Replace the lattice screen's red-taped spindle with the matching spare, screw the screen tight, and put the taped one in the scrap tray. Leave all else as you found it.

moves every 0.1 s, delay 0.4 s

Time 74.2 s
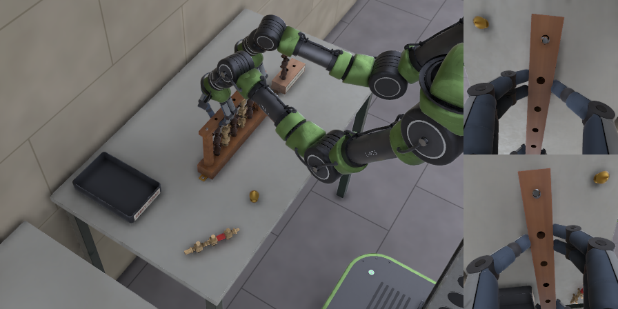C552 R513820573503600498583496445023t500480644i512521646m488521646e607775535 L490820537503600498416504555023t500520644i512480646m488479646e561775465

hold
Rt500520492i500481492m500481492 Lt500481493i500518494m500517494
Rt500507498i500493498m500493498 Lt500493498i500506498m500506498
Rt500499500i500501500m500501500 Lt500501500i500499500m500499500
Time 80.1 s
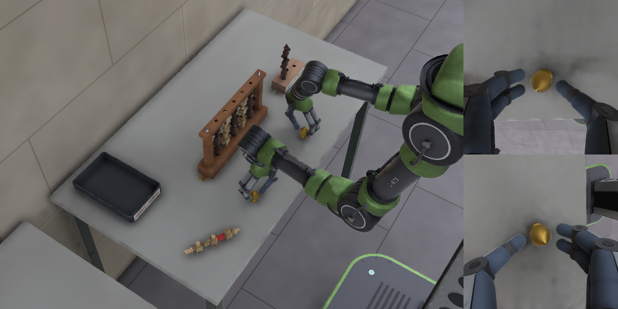C552 R558862563520596483572473436041t500471646i512529647m488529647e638790526 L518862499477596485582527551041t500529645i512472646m488472646e580790441

Rt500504499i500497499m500497499 Lt500489500
Rt500514495i500489497m500488497 Lt500497499i500502499m500503499
Rt500505500i500495500m500495500 Lt500487495i500510496m500510496
Rt500512496i500490497m500490497 Lt500477489i500518493m500517493
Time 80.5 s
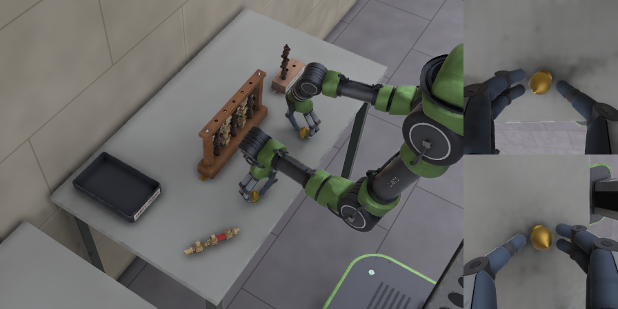C552 R559863563520596483572474436032t500475646i512524647m488524647e638790526 L518862499477596486582527551034t500526645i512476646m488475647e580790441

Rt500522490i500482493m500481493 Lt500470484i500524490m500523490
R501500499t500530484i500476489m500475489 Li500524490m500523490
Rt500527486i500478491m500477490 Lm500523490
Li500524490
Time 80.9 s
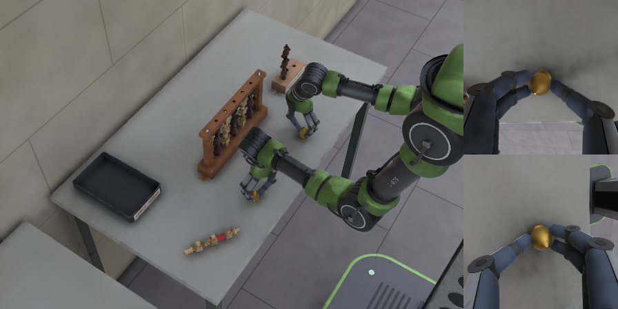C552 R559862563520596483572474436021t500481645i512520647m488519647e638790526 L518862500477596486582527551020t500519644i512482645m488482645e580790441

Rt500525487 Lt500473486
Rm500478491
Rt500525488
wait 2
R501495500e498495501 L500495499e499495501
R501488500e498488501 L500488499e499488501
R501478499e498480501 L501478499e499480501
R501471499e498475501 L501471500e499476500
R501468499e499474501 L501468500e499474500
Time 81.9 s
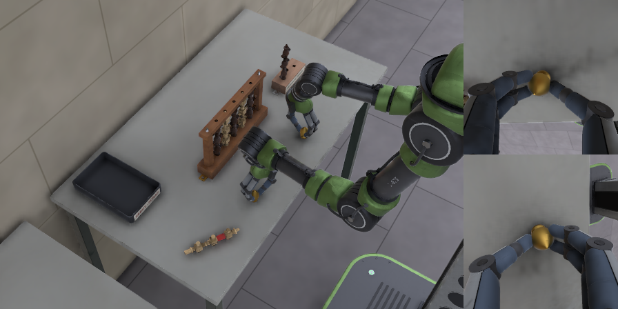C552 R559862563520596483572474436019t500483644i512518646m488518646e638790526 L518862500477596486582527551018t500517643i512482645m488482645e580789441

R501469499e498474501 L501469500e499474501
R500472500e498474501 L501473499e499474501
R500474500e497474501 L501475499e499474501
R500474500e498474501 L501475499e499474501
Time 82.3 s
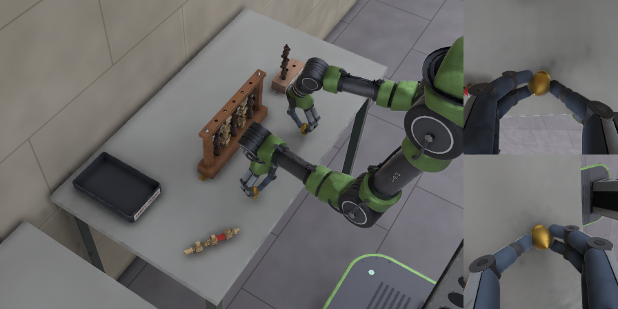C552 R559854563520596483572474436019t500483644i512518646m488518646e639782526 L518853500477596486582527551018t500517643i512482645m488482645e580782441

R501474499e498474501 L501474499e499474501
R501477499e498474501 L501476499e499474501
R501483499e497476502 L501482500e498476502
hold
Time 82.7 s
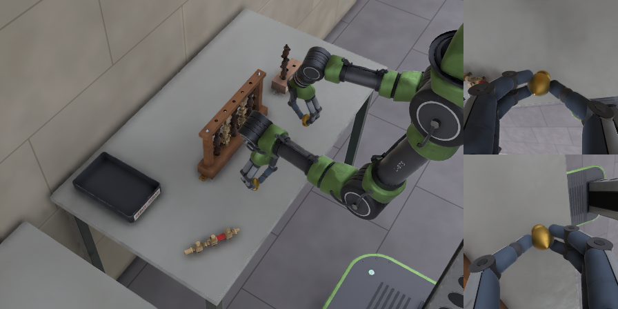C552 R559845563520596483572474436019t500483644i512518646m488518646e639773526 L518845500477596486582527551018t500517643i512482645m488482645e580773441

hold
hold
Rt500524489i500479492
hold
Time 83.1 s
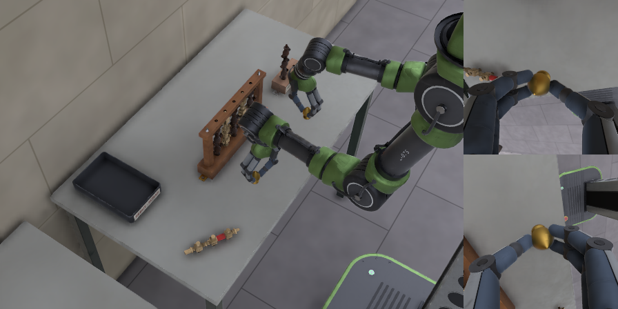C552 R559838563520596483572474436019t500483644i512518646m488518646e638765526 L518838499477596486582527551018t500517643i512482645m488482645e580765441

L501499499
R500497500 L500497500500499500500
R496491503499499500500 L497493502500495501500
R490483507 L492486506499488502500
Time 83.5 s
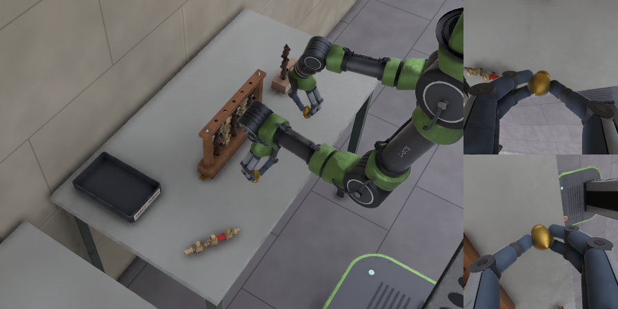C552 R558838563520596483572474436019t500483644i512518646m488518646e638765526 L518838500477596486582527551018t500517643i512482645m488482645e580765441

R483472512500499500500 L485477511498479504500
R476463516500499500500 L479467516497469504500
R471456518500498500500 L473458520497459504500
R469452520 L468452523499452503500
R468451520500498500500 L465448524502447501500
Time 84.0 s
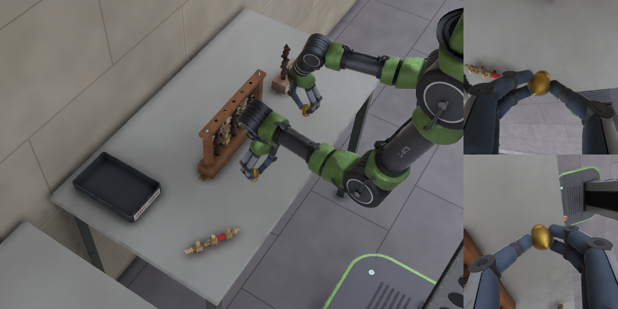C552 R556834564520596482573473437019t500483644i512518646m488518646e635764528 L516835501477596483577528558018t500517643i512482645m488482645e579764443

R466452521500498500500 L463449524504443500500
R462458522 L461454527505441499500
R458466524500498500500 L459464530505442499500
R455478524 L460476532504448500500
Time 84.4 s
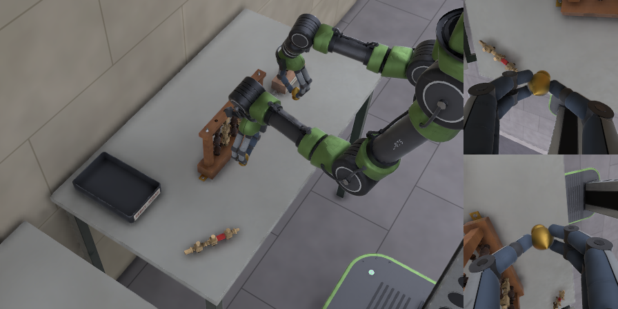C552 R546819571520596483574473438019t500483644i512518646m488518646e625760533 L506820508485594470539533586018t500517643i512482645m488482645e570760451

R458490522500498500500 L463488530503457501500t500473487i500525489m500524490
R468502516 L472501524502468501500
R480511509 L482510516501478501500
R491515504 L492516508
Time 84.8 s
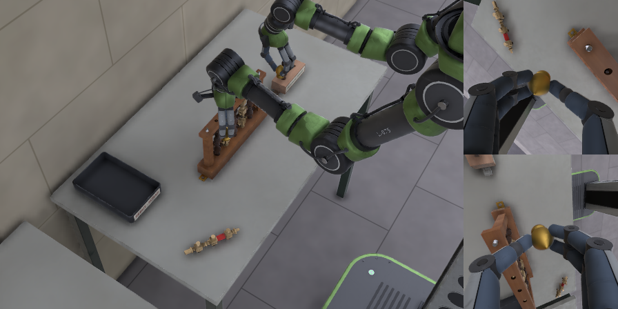C552 R532806579521596483575473440019t500483644i512518646m488518646e609750541 L492806517507596473474528592018t500517643i512482645m488482645e557750461

R498515500501500501500 L498516502500495500500
R501509499 L501511499
hold
hold
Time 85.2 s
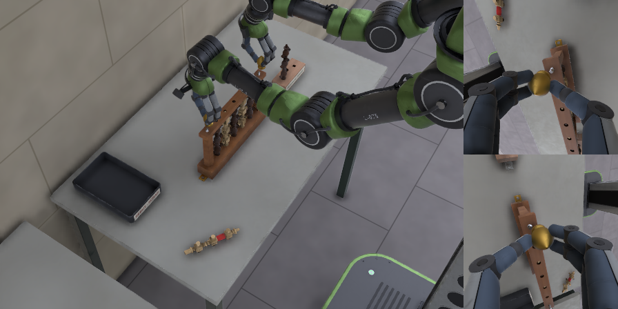C552 R521807585522596483576472441019t500483644i512518646m488518646e600740546 L482807526517596479441527576018t500518643i512482645m488483645e549742467

hold
hold
R501499500
R502500500 L502501499
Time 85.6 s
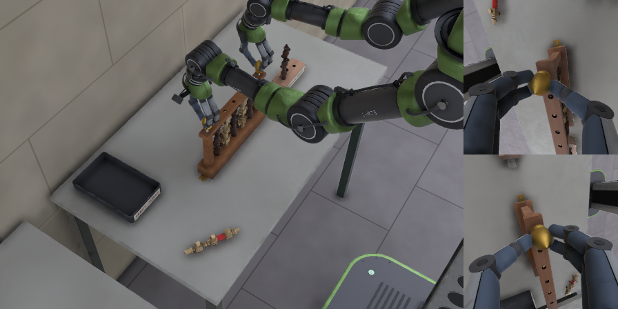C552 R520811585521596484576473441019t500483644i512518646m488518646e599740546 L482811526517596479439527575018t500518643i512482645m488483645e549741468

R502501500 L502502499
R502502499 L502503499
R502503499 L501503500
R501504499 L501504500
R501506499 L501505499
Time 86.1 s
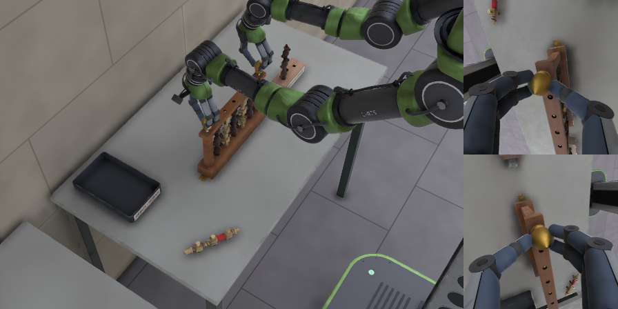C552 R520811585521596484576473441019t500483644i512518646m488518646e599740546 L482811526517596479439527575018t500518643i512482645m488483645e549741468

R501506499 L502506499
R501504499
Rt500522490i500478491 L501501499
hold
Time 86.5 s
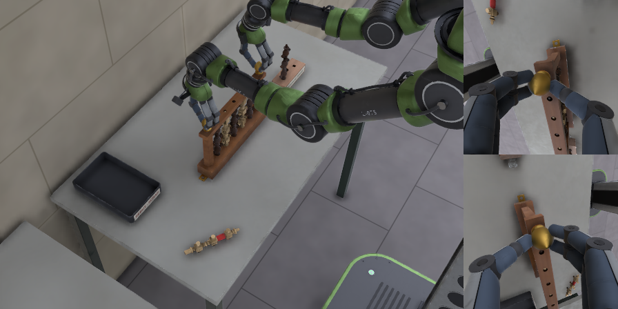C552 R520813585521596484576473441019t500483644i512518646m488518646e599740546 L482813526517596479439527575018t500518643i512482645m488483645e548740468

Ri500479491
hold
R502501499500502500500t500521490 L501501499500502500500
R502502500500515500500 L502501500500515500500
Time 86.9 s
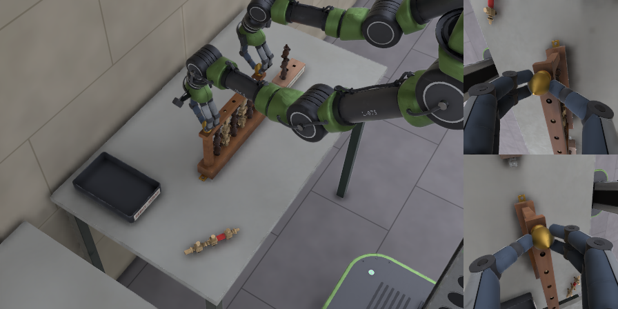C552 R520814585521596484576474441019t500483644i512519646m488519646e599739546 L482814526517596480439526575018t500517643i512482646m488482646e548740469

R503502500500532500500 L503501500500532500500
R504502501499550500500 L504501500499550500500
R505502500499563500500 L505501500499563500500
R505502500500570499500 L505501499499571500500
R505501499500573499500 L505501498500573499500
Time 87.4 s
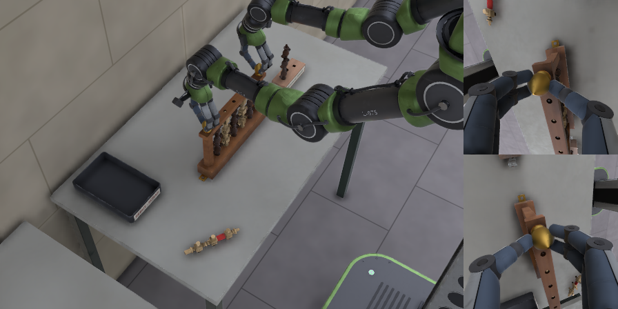C552 R520814585519597482570474434019t500483644i512519646m488519646e599739546 L482814526514597478447526580018t500517643i512482646m488482646e548740468

R505501498500574499500t500523490i500478491m500477490 L504501497500574499500
R504502497500574499500 L504501497500574499500
R504502497500574499500 L503501496500574499500t500474488i500526488m500525489
R503501496500574499500 L502501496499574499500
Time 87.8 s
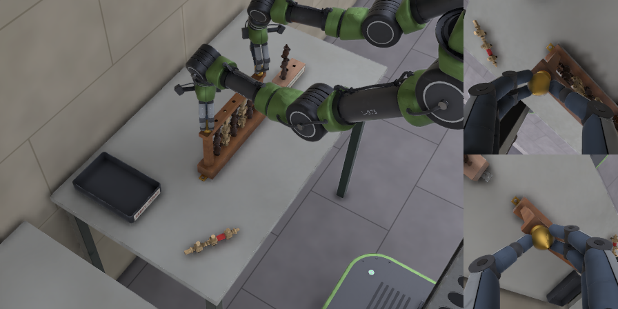C552 R521814585502596473507473404019t500483643i512519646m488518646e598739546 L483814527495596473515527595018t500517643i512482646m488482646e548740469

R502501496500574499500 L501501496499574500500
R501502495500574500500 L501501495499574500500
R500502495500574500500 L500501495499574500500
R499502496499574500500 L499501496499574500500
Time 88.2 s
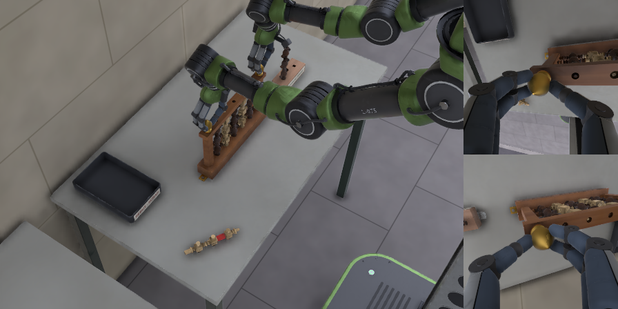C552 R522814585480596482430473434019t500483643i512519646m488518646e597737547 L484814526476596487583527548018t500517643i512482646m488482646e546738470

R498502496499574500500 L498501496499574500500
R498502497499574500500 L497501497499574500500
R497502497499574501500 L497501498499574500500
R497502498499574501500 L497501499499574501500
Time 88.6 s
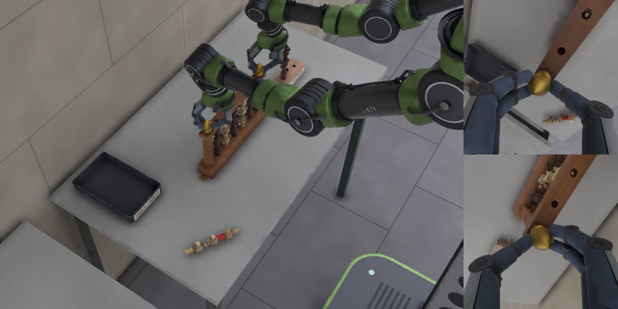C552 R522814584473596505405473513019t500483644i512518646m488518646e596736547 L484814525474596510590528465018t500517643i512482646m488482646e546737470

R496502499500574501500 L497501500500574501500
R496502500500574501500 L497501500500574501500
R496502501500574501500 L497501501500574501500
R497502502500574501500 L498501502500574501500
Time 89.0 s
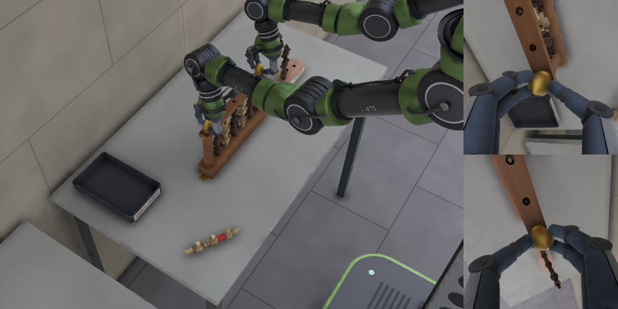C552 R522814583487596524450473583019t500483644i512518646m488518646e596736548 L483814525492596526530527408018t500517643i512482646m488482646e546737471

R497502503500574501500 L498501503500574501500
R498502503500574501500 L499501503500574501500
R499502504501574501500 L500501503500574501500
R500502504501572501500 L501501504500573501500
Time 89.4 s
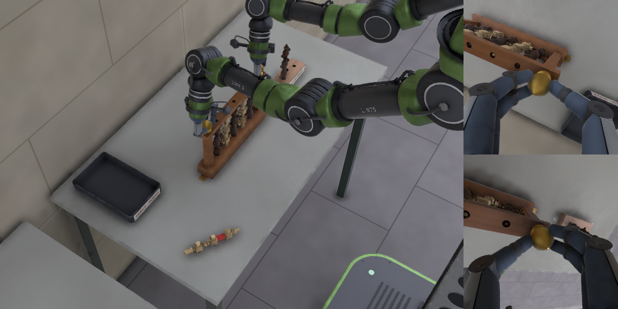C552 R521814583513596524543473586019t500483644i512518646m488518646e597737548 L482814525518596521439528426018t500517643i512482646m488482646e547738470

R501502503501564501500 L501501503501565501500
R501502503501553501500t500517494i500483494m500482493 L502501502501553500500t500480492i500520492m500519492
R501501502501534500500t500506498i500494498m500494498 L502500501501534500500t500493498i500507498m500507498
R501500500501515500500t500499500i500501500m500501500 L501499500500515500500t500501500i500499500m500499500
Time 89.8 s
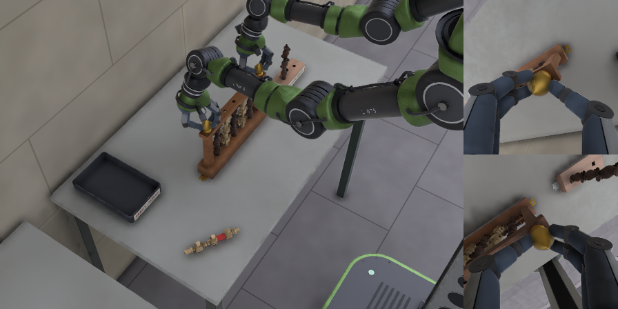C552 R520814584526596508591473531019t500483644i512518646m488518646e598738547 L482814525527596502404527490018t500517643i512482646m488482646e548739470

R501500499500491500500t500498500i500502500m500502500 L501499499500491500500t500502500i500498500m500498500
R502500498500471500500t500497500i500502500m500502500 L501499498500471499500t500503500i500497500m500497500
R503500497500451500500t500496500i500503500m500503500 L501499497500451499500t500504500i500497500m500497500
R503499496500437500500t500491501i500507500m500508500 L501498496500437500500t500508501i500493500m500493500
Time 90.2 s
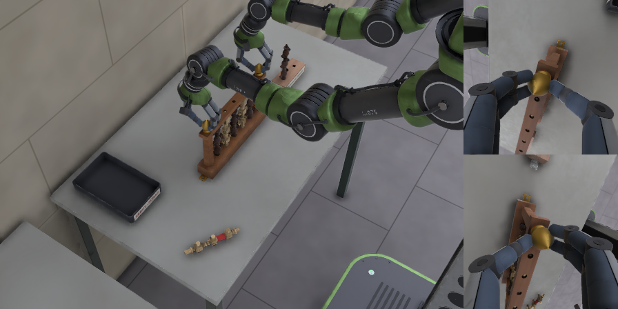C552 R520814584526596493593473476020t500482644i512519646m488519646e599739547 L482814526523596488414526545020t500518644i512481646m488481646e548740469

R503498495500430500500t500489501m500508500 L502498495500430501500t500509501
R502498496500427500500t500493501m500505500 L502498495500427501500t500506501
R503498496500427501500 L503499496500427501500
R503499497499427501500t500500501 L502499497500427500500t500501501
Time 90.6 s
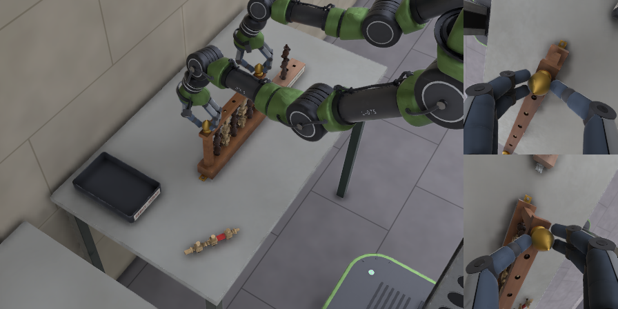C552 R520814584527596503595473512028t500478644i512523646m488523647e599739547 L482814526528596497404528510028t500522644i512477646m488478646e548740469

R504500498499427500500 L503499498499427500500
R504499499499427500500 L503499498499427500500m500499500
R504499499500426500500 L504498499499427500500
R505499499500427500500 L505499498500427500500
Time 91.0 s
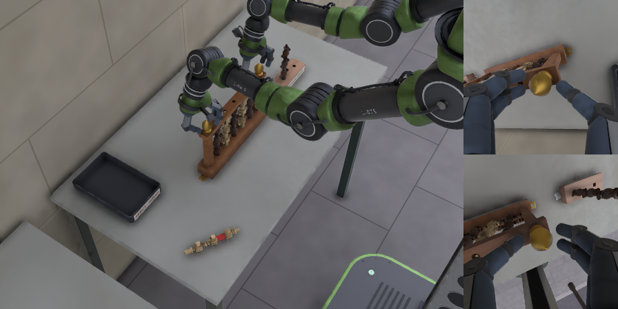C552 R521814584514596524551472581042t500470645i512528647m488529647e598739547 L482814525519596520432527432040t500529645i512472646m488472646e548740469

R505499500500427499500 L505498499500426500500
R504498500500427499500 L504499499500426500500
R503498501500427499500 L503499500500427499500
R503499501500427499500 L503499501500427499500
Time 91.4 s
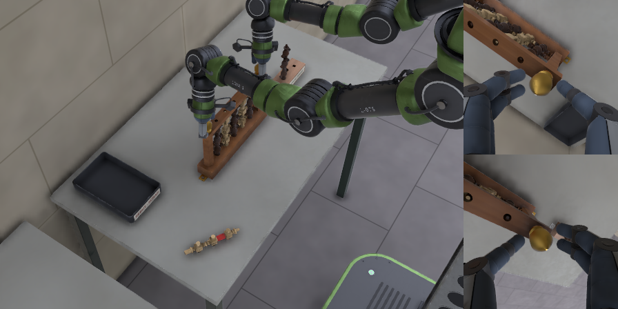C552 R521814584488596525459472587042t500470646i512529647m488529647e597737547 L483814525494596527520527406041t500530646i512472646m488472646e547738470

R502499502500426499500 L503499501500427499500
R502499502500426499500 L502499502500427500500
R501498502500426499500 L502499502500427500500
R501499501500427500500 L501499502501426500500
